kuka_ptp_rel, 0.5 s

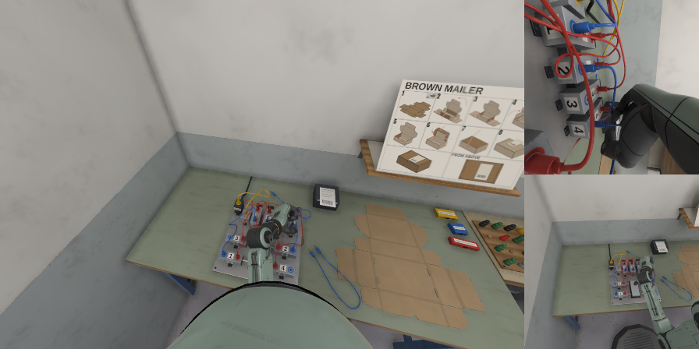R joints -9 -9 120 -43 -65 -11, 545 -89 96, 17 -73 -66, 98 13 11, 8, tips 23 37 128, 24 76 130, 8 52 89, -14 49 81. Torso joints 713. Base. Head 7 46. Camera 110 9 835, 69 8 -72, 11 -99 0

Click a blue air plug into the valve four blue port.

PTP_REL {A1 0.01, A2 0.01, A3 -0.10, A4 -0.02, A5 0.07, A6 0.06}
GRIP(1.4)
SET_thumb({thumb_x -1.1, thumb_y 3.8, thumb_z 0.1})
SET_index({index_x 0.5, index_y -5.3, index_z -0.2})
SET_ring({ring_x 0.0, ring_y -0.1, ring_z -0.9})
